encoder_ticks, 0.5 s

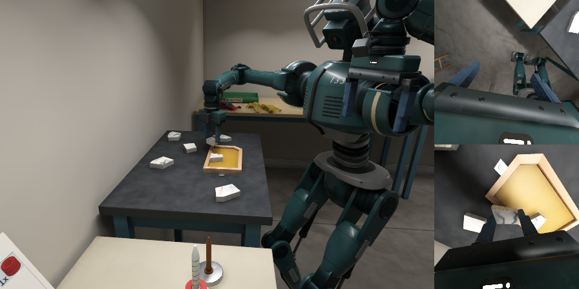R joints 97 71 -101 118 -90 85 17, 386 -314 71, -1 0 -100, -49 87 1, 48. L joints 151 75 -111 119 -57 115 -131, 292 333 308, 0 0 -100, 0 -100 0, 110. Torso joints 400. Base. Camera 784 723 444, -35 -87 -34, -93 37 1
3146,2861,903,3391,1025,3019,2245,48,3765,2903,788,3405,1403,3359,557,110,400,0,0,2048

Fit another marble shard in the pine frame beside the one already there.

3131,2780,917,3427,1022,3012,2000,46,3766,2902,789,3404,1405,3360,557,110,400,0,0,2048
